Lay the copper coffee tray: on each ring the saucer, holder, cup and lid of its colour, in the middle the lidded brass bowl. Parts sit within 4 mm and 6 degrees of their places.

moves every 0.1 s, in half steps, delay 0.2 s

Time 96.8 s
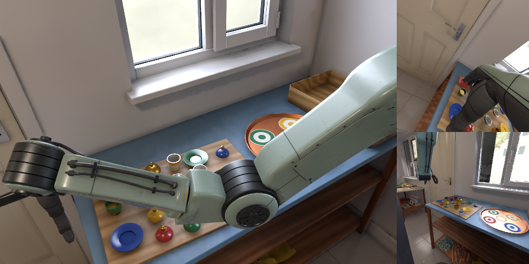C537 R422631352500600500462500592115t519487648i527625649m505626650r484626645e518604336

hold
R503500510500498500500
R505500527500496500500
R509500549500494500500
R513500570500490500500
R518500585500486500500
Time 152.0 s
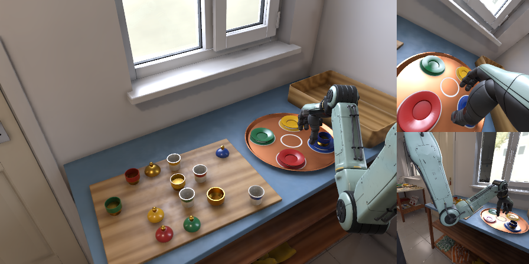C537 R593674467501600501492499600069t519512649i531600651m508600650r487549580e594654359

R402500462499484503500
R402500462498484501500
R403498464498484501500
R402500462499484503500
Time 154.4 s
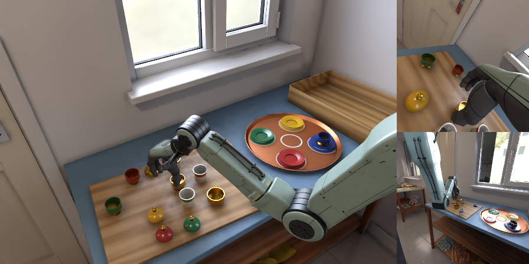C537 R465673416501600500425501567069t519513649i531600651m508600650r487548580e560649358

R405498463501486502500
R403500464499488503500
R407502466499490503500
R418506470499490503500
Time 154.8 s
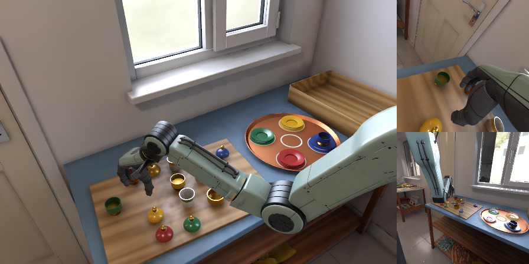C537 R444673407501600500419501558069t519513649i531600651m508600650r487548580e546643359

R436512476501492502500
R458514483501496502500
R479508493
hold
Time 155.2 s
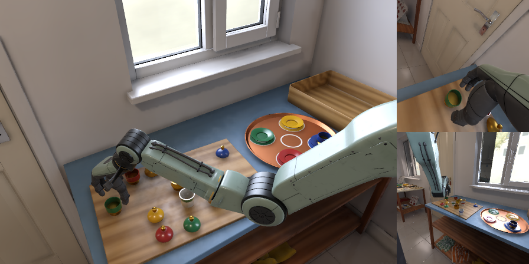C537 R426675400501600500415501553069t519513649i531600651m508600650r487548580e533634359

hold
hold
R501500502
hold
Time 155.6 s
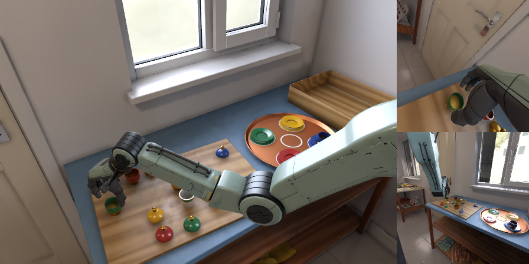C537 R425676400500600500415500553069t519513649i531600651m508600650r487548580e533634359

R500510500t500503500i500497500m500497500
R500526500t500502500i499500500m500498500
R500534500t501506499i499498499m500497499r500501497
R500536500t500501500m500499500r500500501
R500530500t500502500i500498500m500498500r500500501
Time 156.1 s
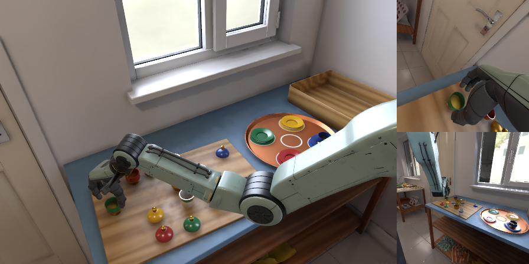C537 R425678400500600500415500553065t519514649i531599651m508598650r487548580e533634359

R502522499t500498500m501500500
R502512499
hold
hold
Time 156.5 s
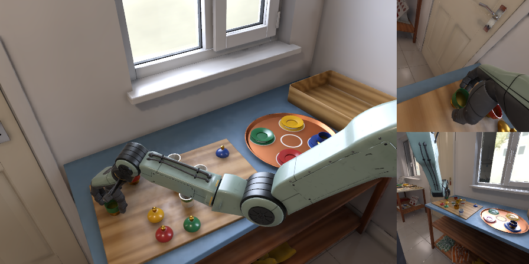C537 R425685400500600500415500553062t520516649i530597650m508597650r487548580e534635359

Rm499500500
R501500502
hold
R500500500t500502500i500498500m500498500
Rt500505500i500495500m500495500
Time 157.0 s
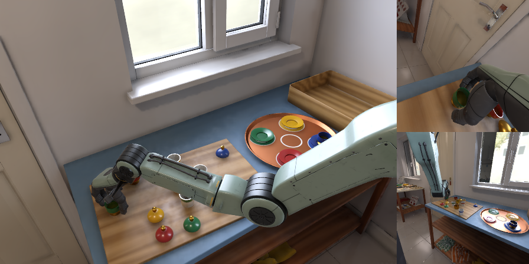C537 R425686400500600500415500553063t520515648i530597650m508597650r487548580e534635359

Rt500509500i500492500m500492500
Rt500511500i500490500m500490500
Rt500510500i500494500m500495500
Rt500499500i500499500m501500500
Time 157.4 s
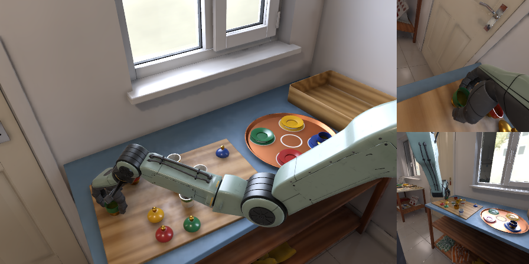C537 R425686400500600500415500553047t520523649i530589650m508589650r487548580e534635359

Rt500502499i500498499m500499499r500500499
Rt501506499i500496499m500497499r500500496
R500498500
R500482500t501508499i500495499m500496499r500500496
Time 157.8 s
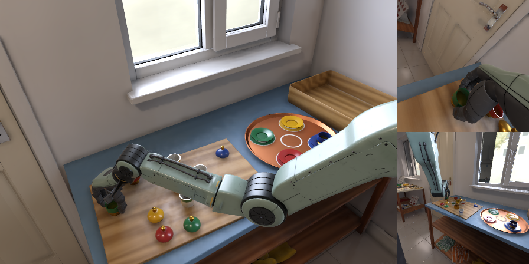C537 R425686400500600500415500553047t519522649i531588650m508589650r487548579e534635359

R501464502r500500497
R510444506r500500497
R523434515500502500500r500501497
R547444532500506500500
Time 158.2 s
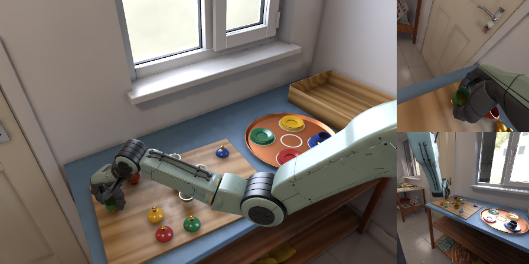C537 R426678401500600501415500553046t520523649i531587650m508588649r487548573e534635359

R572464549499508498500r500501497
R585482558497510499500
R589494561497512499500r500501497
R589500561499512498500
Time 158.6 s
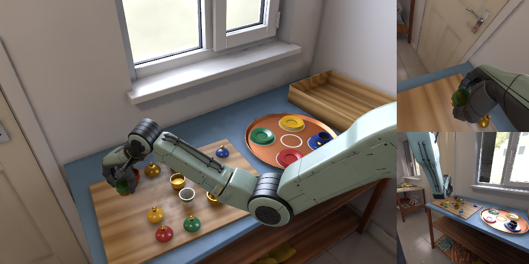C537 R438670409500600500418500557046t520523649i531587650m508588649r487550570e539638361

R588502559502514499500
R588502559502516499500r500501499
R589502561499516498500
R589502561499514498500
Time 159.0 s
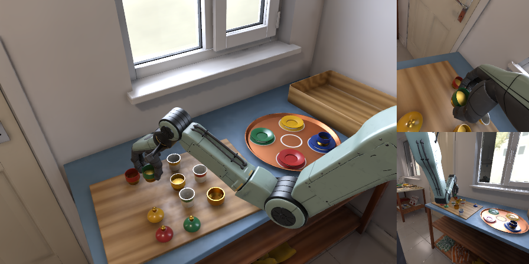C537 R459669423499600500425499566046t520523649i531587650m508588649r487551568e553645363

R588502559499516498500
R585500558499516498500
R585502558501516497500
R588502559502518499500
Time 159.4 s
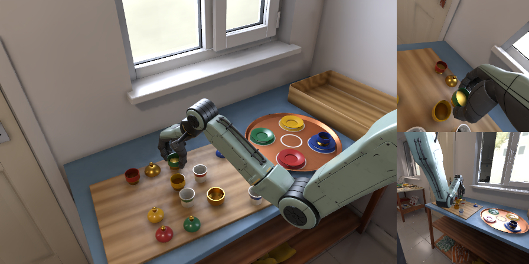C537 R477670435499600499432500574046t520523649i531587650m508588649r487551567e559647365

R588502559500518500500
R586500560499516498500
R586500560501516497500
R585500558502518499500
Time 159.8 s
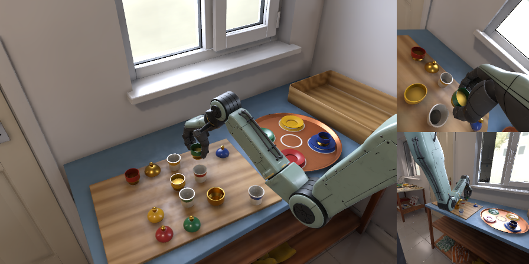C537 R496670448499600499442500582046t520523649i531587650m508588649r487551567e567649366

R585500558502518499500
R587500557502516499500
R587502557499514498500
R585502558499514498500
